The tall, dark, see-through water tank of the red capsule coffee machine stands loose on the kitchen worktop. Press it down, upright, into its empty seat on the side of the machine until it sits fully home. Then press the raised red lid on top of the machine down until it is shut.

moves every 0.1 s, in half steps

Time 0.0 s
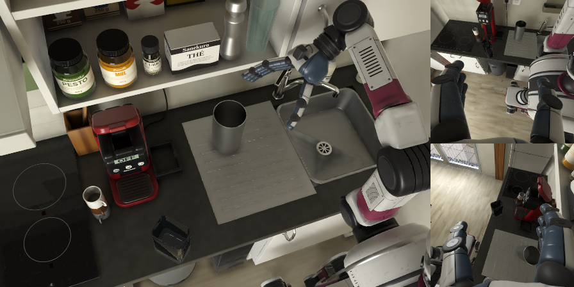C560 R545679381434564460441489580126t500425645i523574647m500574647r477574647e603658329 L584679246462564566589507545126t500576645i523426647m500426647r477426647e645691158

Rt500501500i500499500m500499500r500499500
R496506493t500502501
R488514481500498500500t500507502i500496501m500496501r500496501
R476528464499496499500t500503501i500499500m500499500r500499500
R465544450499494499500t500507502i500497501m500497501r500497501
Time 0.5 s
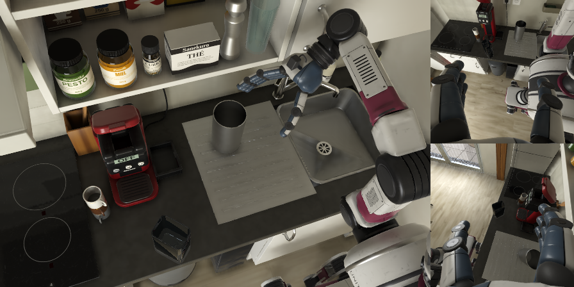C560 R541683376435564459439490579124t500429646i523571647m500571647r477571647e602659326 L584679246462564566589507545126t500576645i523426647m500426647r477426647e645691158

R453560442497492500500t500497498i500501499m500501499r500501499e473514458
R447572442497490500500t500497498e465516461
R445578448499488499500e464516471
R445582453497488497500e460516481
R442586459496488499500e456516491
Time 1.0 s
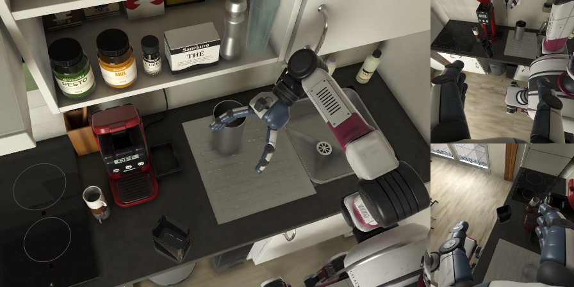C560 R527703362441564451431492572126t500427645i523572646m500572646r477572646e593663317 L584679246462564566589507545126t500576645i523426647m500426647r477426647e645691158

R441588466496486499500e450516500
R443590470499486499500e444518507
R444594475497488500500e441520513
R446594479496488499500e438524519
R447596483496488499500e434528526
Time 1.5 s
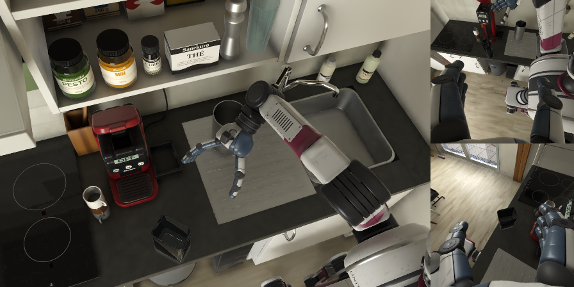C560 R512728355448562441423495563126t500427645i523572646m500572646r477572646e578668320 L584679246462564566589507545126t500576645i523426647m500426647r477426647e645691158

R446596485496486499500e433532527
R447598486497486500500e430538530
R450600486499486499500e432542532
R453600486497486497500e433548533
R457596487496486499500e436552530
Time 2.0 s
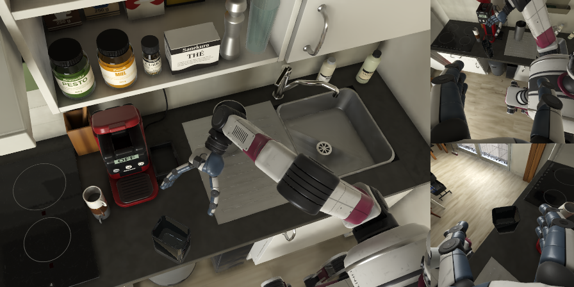C560 R499752351457561434415498553126t500427645i523572646m500572646r477572646e559679329 L584679246462564566589507545126t500576645i523426647m500426647r477426647e645691158

R463590487496486499500e441554527
R473574488497488500500e455546521
R481554491499492501500
R491530495500496500500
hold
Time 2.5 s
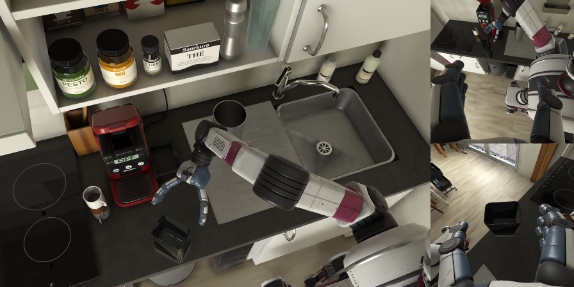C560 R493770348464560428410500545126t500427645i523572646m500572646r477572646e549690335 L584679246462564566589507545126t500576645i523426647m500426647r477426647e645691158

R500502500
hold
hold
R499500499t500501500i500499500m500499500r500499500
R497510494
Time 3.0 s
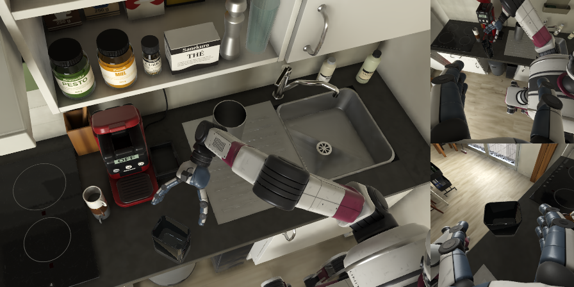C560 R493770348464560428411500545126t500427645i523572646m500572646r477572646e548690335 L584679246462564566589507545126t500576645i523426647m500426647r477426647e645691158

R495522487i500499500m500499500r500499500
R491538478500502500500
R486552471e481528485
R485558469500502500500e478532485
R486556471e480532486
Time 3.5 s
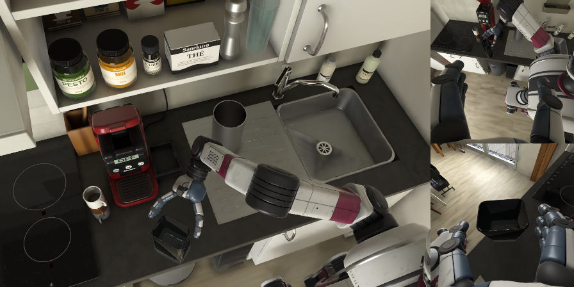C560 R489782341463560429411500546125t500428645i523571646m500571646r477571646e545695332 L584679246462564566589507545126t500576645i523426647m500426647r477426647e645691158

R489550476500502500500e484528491
R491542480e487524493
R492534485e489520495
R494528489e490518496
R497518494
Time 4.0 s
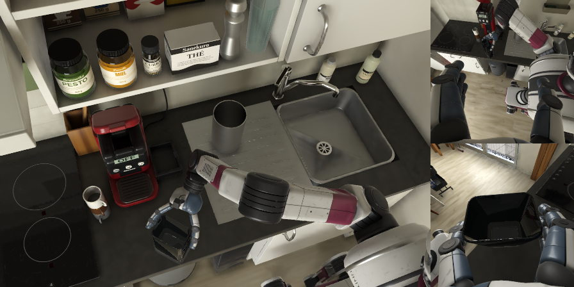C560 R487792337463560429411500546126t500427645i523571646m500571646r477571646e541702331 L584679246462564566589507545126t500576645i523426647m500426647r477426647e645691158

hold
hold
Ri500495500m500495500r500495500
Ri500488500m500488500r500488500
Ri500488500m500488500r500488500
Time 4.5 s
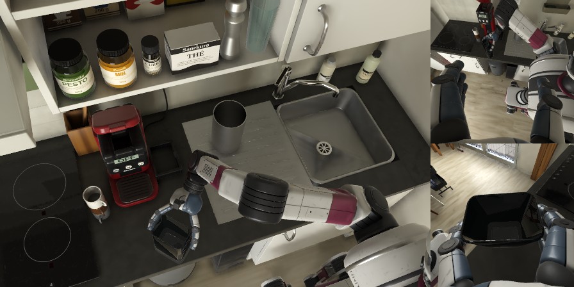C560 R487792337463560429411500546118t500427644i523562647m500562647r477562647e541702330 L584679246462564566589507545126t500576645i523426647m500426647r477426647e645691158

Ri500488500m500488500r500488500
Rt500505501i500501500m500501500r500501500
Rt500510503i500501501m500501501r500501501
R500498497t500513503i500498501m500498501r500498501
R499488499t500511502i500495501m500495501r500495501
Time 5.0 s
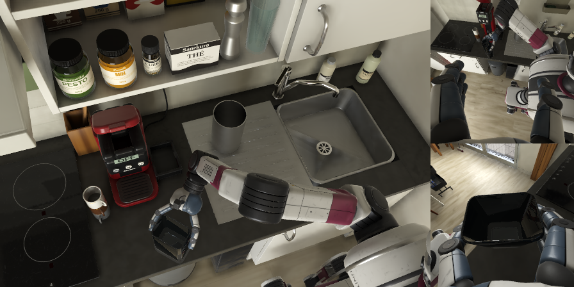C560 R487792337463560429411500547108t500434646i523560647m500560647r477559647e541702330 L584679246462564566589507545126t500576645i523426647m500426647r477426647e645691158

R499474501t500509501i500494500m500494500r500494500
R500458500t500507501i500493501m500492501r500493501
R503446500t500507500i500492500m500492500r500491500
R500450500t500508500m500491500r500490500e518474490
R500462500t500510500i500495500m500491500r500490500
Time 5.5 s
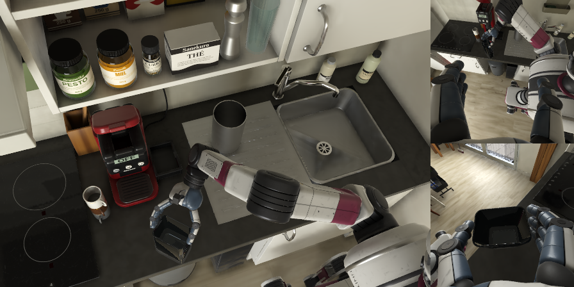C560 R487782337463560429412500547100t500438646i523551647m500555647r477556647e545696329 L584679246462564566589507545126t500576645i523426647m500426647r477426647e645691158

R500480500t500514501i500495500m500491500r500490500
Rt500514500i500493500m500493500r500491500
R501502499t500513500i500492500m500493500r500491500
Rt500497498i500505499m500505499r500503499
Rm500507500r500505500
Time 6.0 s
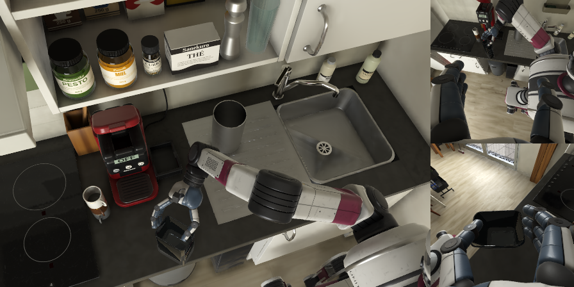C560 R487780337463560429411500546077t500452646i523547647m500547647r477549646e546695329 L584679246462564566589507545126t500576645i523426647m500426647r477426647e645691158

R500500500r500506500
R500500500t500497499i500502500m500502500r500501500
R500498500t500491500i500508500m500508500r500507500
Rt500483500i500513501m500516500r500515500
R503496500t500482500i500515500m500514500r500513500
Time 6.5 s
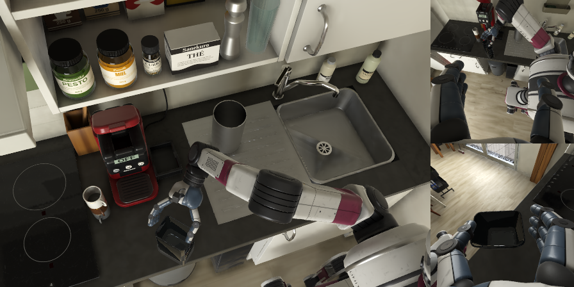C560 R487779337463560429411500547099t500441645i523557647m500558647r477558647e546694329 L584679246462564566589507545126t500576645i523426647m500426647r477426647e645691158

R503494500i500511500m500512500r500511500
R504496498500502500500t500494500i500508500r500507500
R507498498t500497500i500504500m500504500
R507498498500502500500
R506498500500502500500
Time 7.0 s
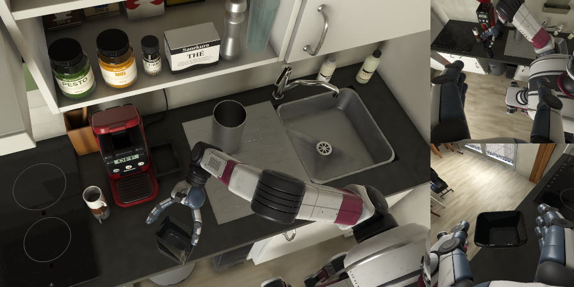C560 R489778337462560430412500548124t500428645i523570647m500570647r477571647e547693328 L584679246462564566589507545126t500576645i523426647m500426647r477426647e645691158

R506502500500504500500
R507504498
R506506497
R503506500
R501512501
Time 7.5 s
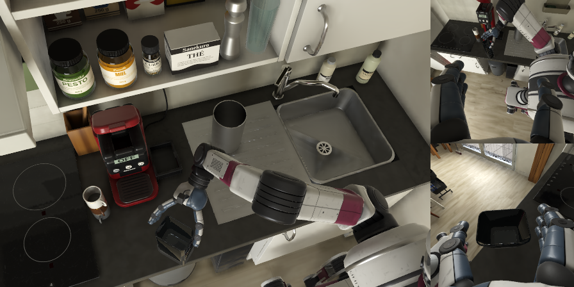C560 R490780336460560430413500549125t500428645i523570647m500570647r477571647e547693327 L584679246462564566589507545126t500576645i523426647m500426647r477426647e645691158

R501520501500502500500
R500530500
R500538500500500500500e483524503
R500540500e482528502
R500538500
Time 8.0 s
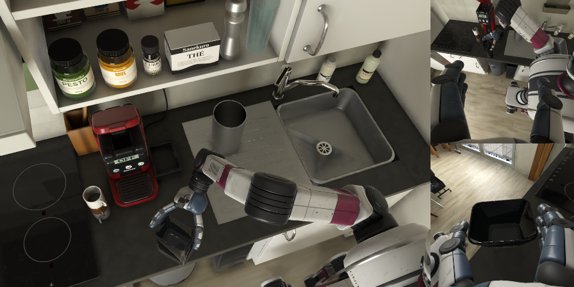C560 R490789336460560430413500550125t500428645i523570647m500570647r477571647e544697328 L584679246462564566589507545126t500576645i523426647m500426647r477426647e645691158

R500530500
R500520500
R499510499
R499504499
hold
